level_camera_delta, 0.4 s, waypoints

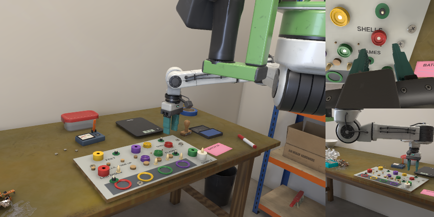R 63 400 1024, 0 100 0, 61 0 80, 45. Camera 1234, 2 29 96, 100 -7 0

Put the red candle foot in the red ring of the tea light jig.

R497561499501500500500
